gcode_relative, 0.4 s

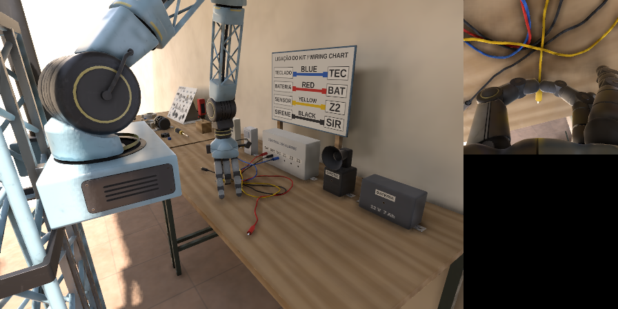R 441 279 22, 0 -3 -100, -33 -94 3, 0, tips 0 -14 157, 30 108 169, 0 7 159, -30 109 170. Camera 78 -540 451, 41 85 -34, 89 -45 -5

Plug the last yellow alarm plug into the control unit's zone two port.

G91 G1 X20.5 Y-5.7 Z29.0 A5.4 B-4.1 C-18.0 S0.0
M100 (thumb) 0.0 -1.9 1.8
M100 (index) 0.0 7.4 -4.1
M100 (middle) 0.0 3.2 2.5
M100 (ring) 0.0 4.2 -3.0
